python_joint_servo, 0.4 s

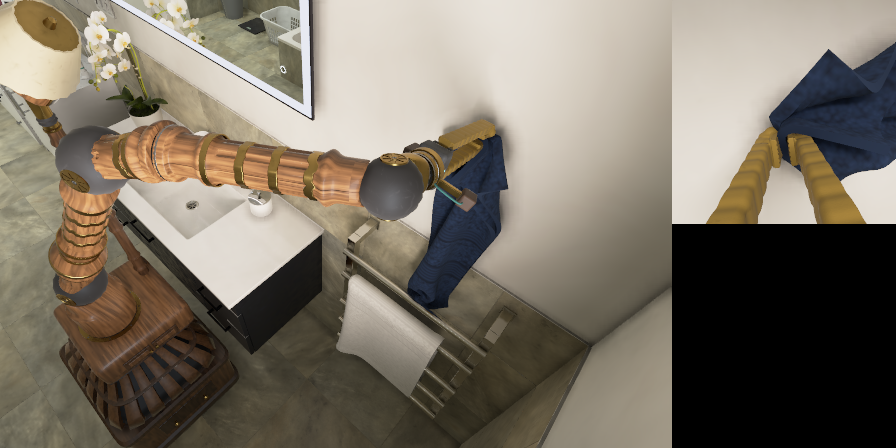R joints -26 27 58 72 66 12, 832 712 1552, 0 97 -25, 0 -25 -97, 5. Camera 1041 39 2038, -42 49 -77, 74 68 3
arm.servo_j([-0.461, 0.473, 1.016, 1.257, 1.147, 0.211])
arm.gripper.move(0.005)

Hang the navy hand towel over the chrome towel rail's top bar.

arm.servo_j([-0.462, 0.454, 1.197, 1.326, 1.103, 0.040])
arm.gripper.move(0.004)
